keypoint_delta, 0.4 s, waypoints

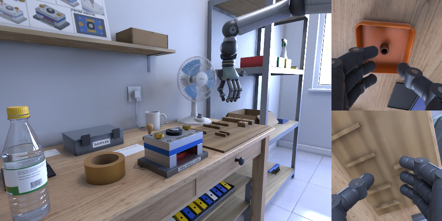R 296 86 913, 0 100 0, 42 -1 -91, 36, tips 0 -27 145, 23 26 146, 0 26 147, -23 26 146. L -426 175 318, 1 100 9, -79 -5 62, 29, tips 0 24 145, 23 -21 146, 0 -23 147, -23 -21 146. Base. Camera 1017, 0 15 99, 100 2 0

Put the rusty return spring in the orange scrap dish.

R500500500499499503502499495t500500500i500499501m500500500r500500500 L500449501498500502504500496t500501500i500498500m500501500r500499500 B499500500
